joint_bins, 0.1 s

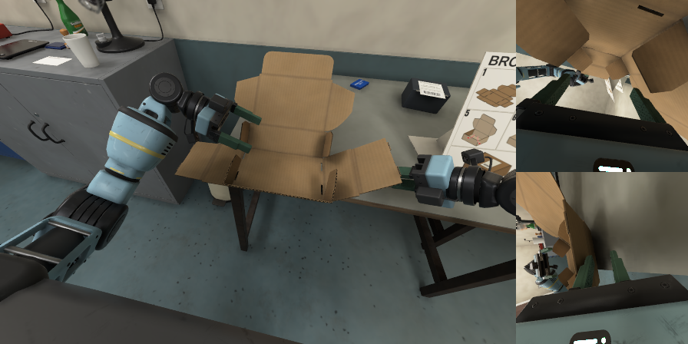R joints 83 65 -54 114 89 -41 51, 558 -216 859, 48 67 -57, -1 -64 -77, 30. L joints 81 23 -22 82 100 -86 128, 591 106 914, -2 -93 -37, 100 0 -6, 110. Torso joints 314. Base. Head 11 49. Camera 219 15 1211, 64 13 -76, 20 -98 0

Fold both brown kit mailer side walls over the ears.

128 128 128 128 128 128 128 70 125 127 130 125 132 128 125 255 128 128 128 128 128 128
